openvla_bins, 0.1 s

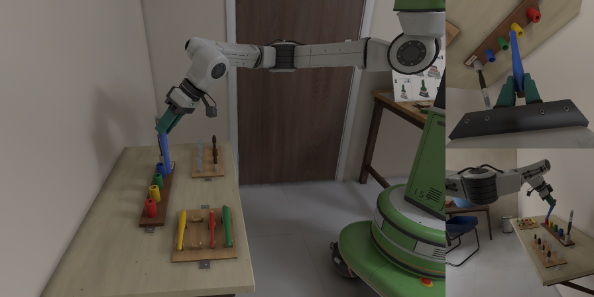R -168 -58 814, -62 74 28, -30 11 -95, 22. Camera 526, -4 -89 -46

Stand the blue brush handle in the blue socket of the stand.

122 123 137 146 111 129 0
